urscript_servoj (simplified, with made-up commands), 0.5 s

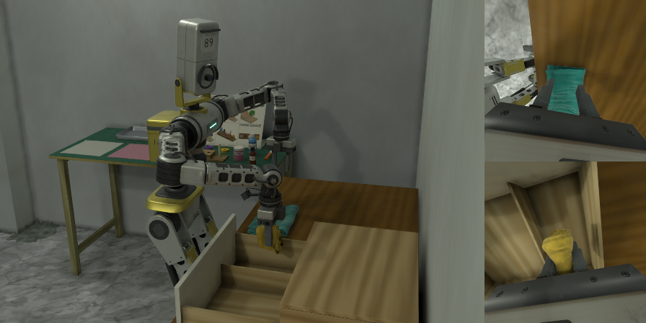R joints 92 72 -99 99 90 -83 29, 424 -387 927, -1 1 -100, 4 100 0, 22. L joints 105 52 -106 129 94 -81 -26, 336 176 966, 0 0 -100, 98 -19 0, 44. Torso joints 419. Base. Camera 771 -1833 1679, -27 91 -32, 96 28 -2
right: servoj([1.5979, 1.2545, -1.7248, 1.7228, 1.5673, -1.4465, 0.5071])
right: rq_move(203)
left: servoj([1.8331, 0.9125, -1.8572, 2.2489, 1.6453, -1.4114, -0.4591])
left: rq_move(154)
set_torso([0.419])
set_base([0.000, 0.000, 0.0000])

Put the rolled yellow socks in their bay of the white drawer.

right: servoj([1.4500, 1.2306, -1.7628, 1.6496, 1.5102, -1.2711, 0.4546])
right: rq_move(205)
set_base([0.000, 0.000, 0.0003])
